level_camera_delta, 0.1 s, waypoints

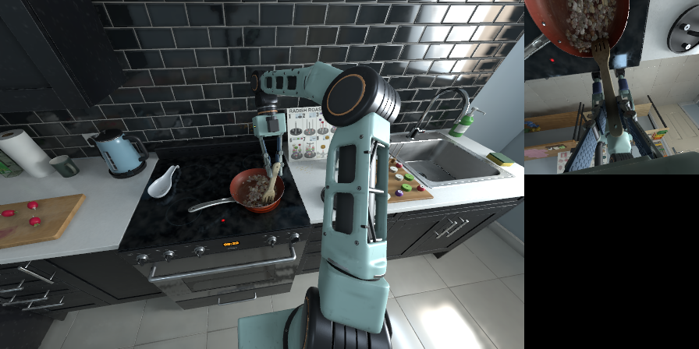R 42 411 479, 13 87 -48, 96 2 29, 23. Base. Camera 671, 0 67 74, 100 0 0

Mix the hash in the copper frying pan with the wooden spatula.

R520500520503472500477 B500500500
